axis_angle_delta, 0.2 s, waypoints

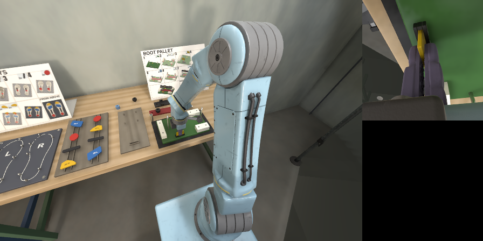R 425 19 904, 1 0 -100, 100 0 1, 3. Camera 16 158 1448, 65 -23 -73, -34 -94 0

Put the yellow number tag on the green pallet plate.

position: -0.1 -0.1 0.0; rotation: 0.30 0.95 -0.06 0.5; gripper: 1.3
